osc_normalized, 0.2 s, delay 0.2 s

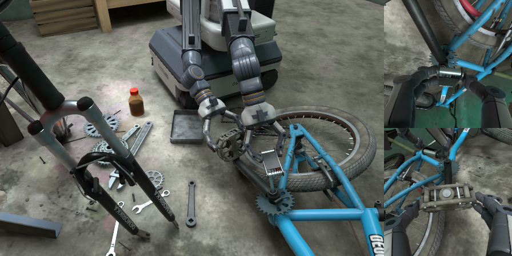R 297 643 207, -12 86 -50, 98 4 -17, 97, tips 0 -57 146, 12 57 147, -12 57 147. L 263 788 257, -1 60 -80, -92 31 24, 37, tips 0 29 146, 12 -24 145, -12 -25 145. Camera 681 1176 821, -32 -68 -66, -90 43 0

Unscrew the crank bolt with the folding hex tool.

[0.000, 0.000, 0.000, 0.000, 0.000, 0.000, -0.31, 0.000, 0.000, 0.000, 0.000, 0.000, 0.000, 0.000, 0.000, 0.000, 0.010, -0.006, 0.002, -0.011, -0.007, 0.055, 0.66, 0.000, 0.000, 0.000, 0.000, 0.000, 0.000, 0.000, 0.000, 0.000]
